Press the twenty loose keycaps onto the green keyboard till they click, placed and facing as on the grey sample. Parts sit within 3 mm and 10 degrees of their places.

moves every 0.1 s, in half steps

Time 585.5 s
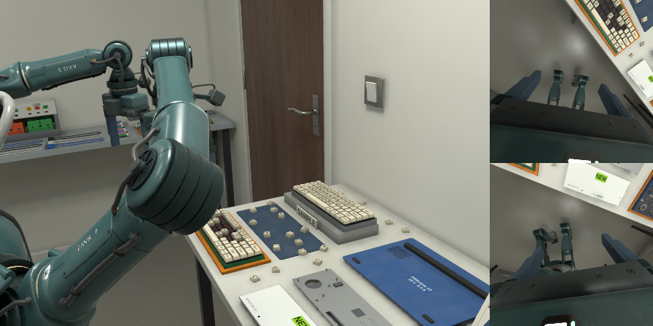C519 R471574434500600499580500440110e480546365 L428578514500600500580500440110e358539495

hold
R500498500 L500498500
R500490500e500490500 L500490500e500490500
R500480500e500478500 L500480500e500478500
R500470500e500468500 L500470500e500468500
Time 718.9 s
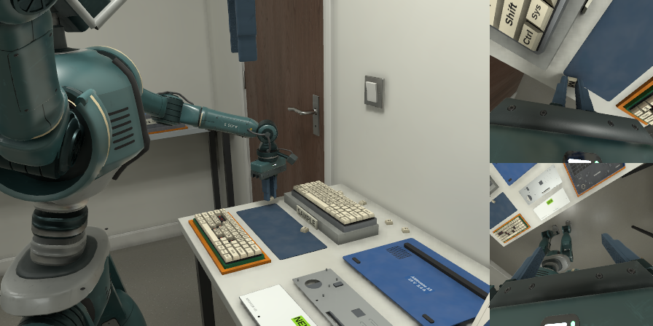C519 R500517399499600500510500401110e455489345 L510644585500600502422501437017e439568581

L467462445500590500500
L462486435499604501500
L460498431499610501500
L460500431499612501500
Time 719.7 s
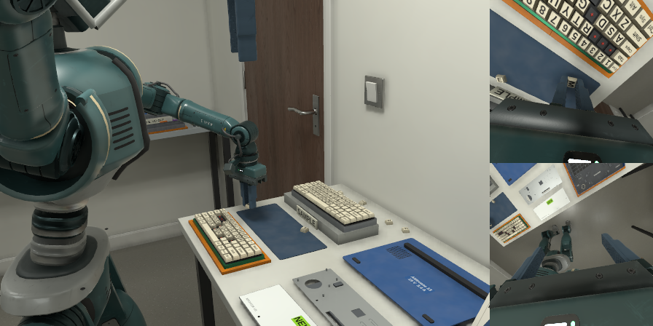C519 R500517399499600500510500401110e455489345 L494639556501600502440499580016e429561585

L462500432499612501500e501494501
L462500432499610501500
L462500432500610500500
L460502434500610500500
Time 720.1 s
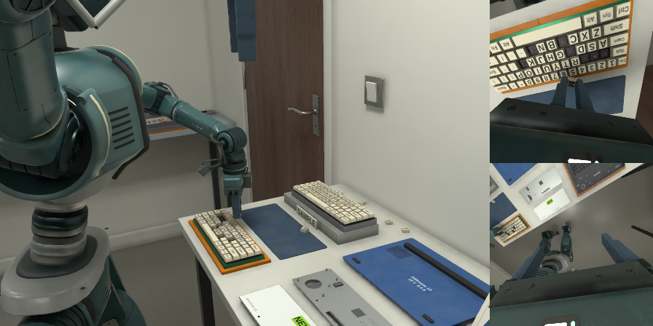C519 R500517399499600500510500401110e455488345 L486639541501600501520499598016e430561585

L462500432499610501500
L465502435499606501500
L471510446499590501500
L476516459499570501500
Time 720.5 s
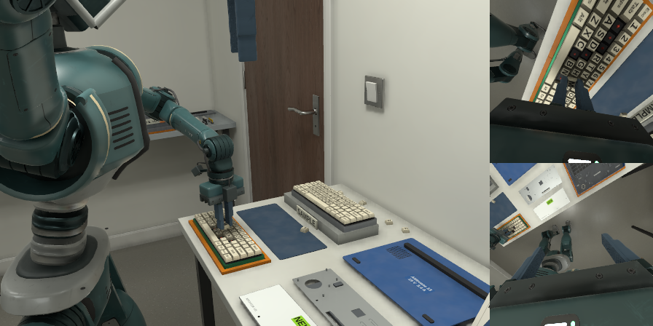C519 R500517399499600500510500401110e455488345 L479639528501600501579499561016e433565583

L483514474500544500500
L492508488499520499500
hold
L500502500500502500500
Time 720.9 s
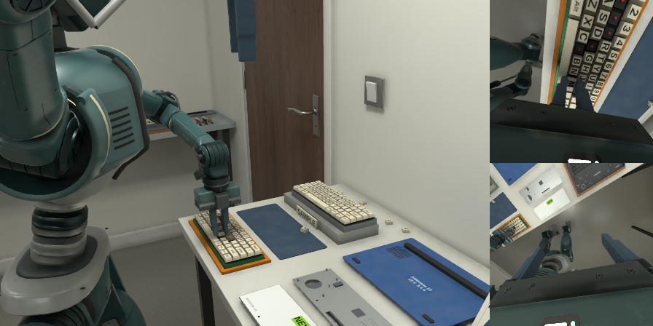C519 R500517399499600500510500401110e455488345 L476642523501600500593499537016e434567582

hold
hold
hold
L501506501
L501510501
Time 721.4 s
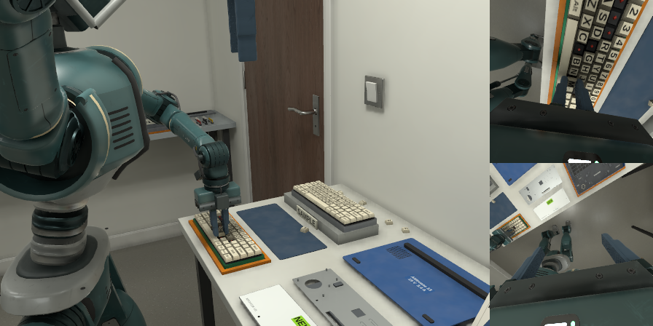C519 R500517399499600500510500401110e455488345 L476642523501600500593499536016e434567582

L500508500
hold
hold
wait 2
L499500499500500500510
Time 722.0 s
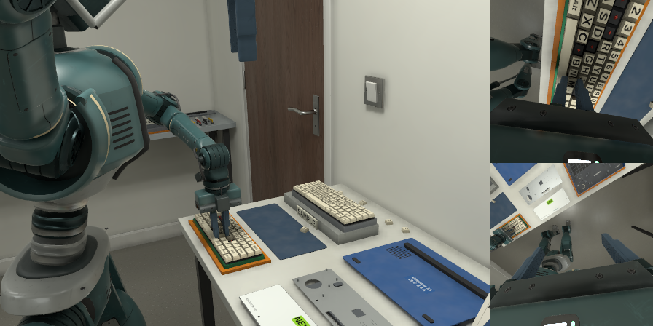C519 R500517399499600500510500401110e455488345 L476643523501600500593499536016e434568582

L499500499500500500504
L500498500
L500494500
L500494500
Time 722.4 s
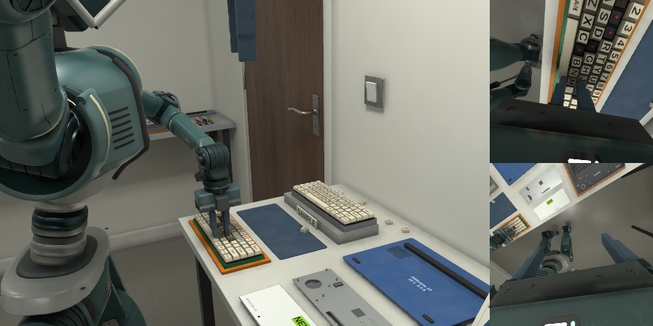C519 R500517399499600500510500401110e455488345 L476643523501600500593499536020e434568582

hold
hold
L501500501500500500486
hold
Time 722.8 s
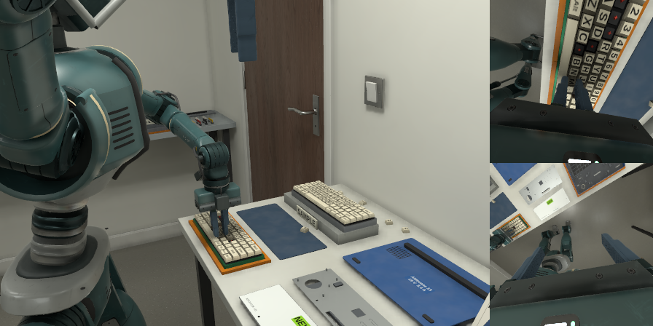C519 R500517399499600500510500401110e455488345 L476642523501600500593499536010e434567582

hold
hold
hold
L500504500
L500508500
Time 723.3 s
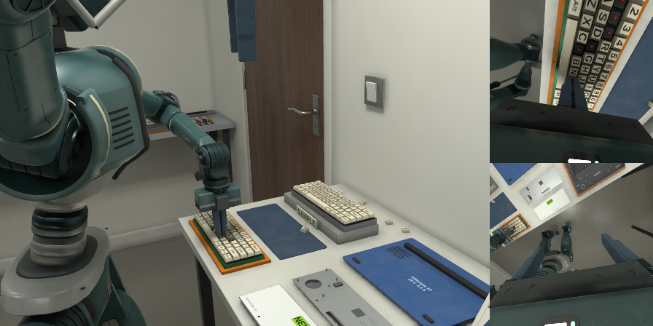C519 R500517399499600500510500401110e455488345 L476643523501600500593499536003e434567582

L499510499
L499514499
L499518499
L499522499
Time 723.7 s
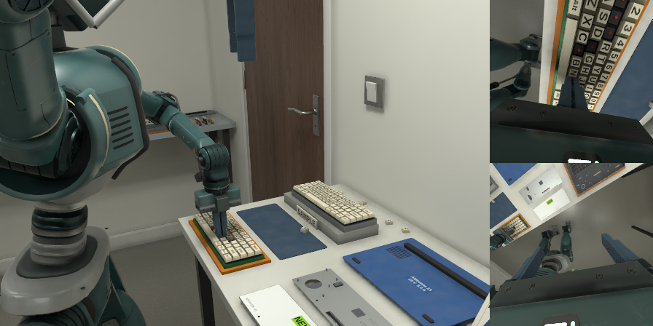C519 R500517398499600500510500401110e455488345 L476643523501600501593498536003e434568582

hold
L499520499
L499508499
L499496499
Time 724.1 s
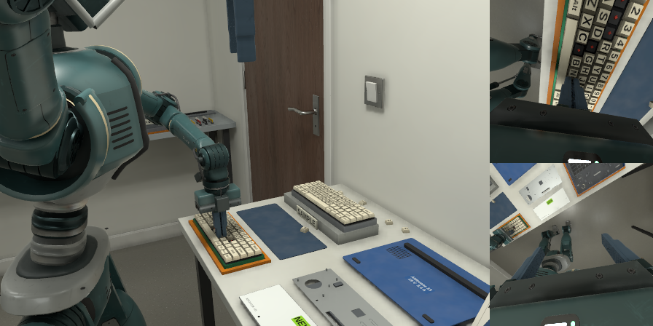C519 R500517398499600500510500401110e455489345 L476643523501600501593499536003e434568582

L499492499
hold
hold
hold
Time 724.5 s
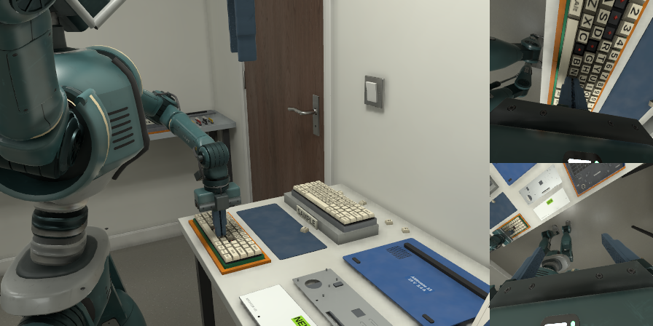C519 R500517399499600500510500401110e455488345 L476642523501600500593499536003e434568582

L517492505500508500525
L540484510500522500500
L579484518500544500500e541492491
L612490529500562500500
